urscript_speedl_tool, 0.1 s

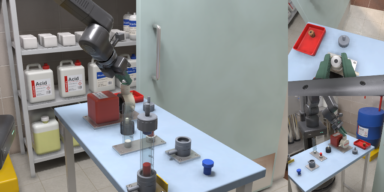R -65 326 1141, 41 73 55, 80 0 -60, 22. Camera 470, 0 32 95, 100 -1 0

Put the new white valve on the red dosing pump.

speedl(in_tool([0.000, 0.000, 0.000, 0.00, 0.00, 0.00]), a=5)
rq_move(157)
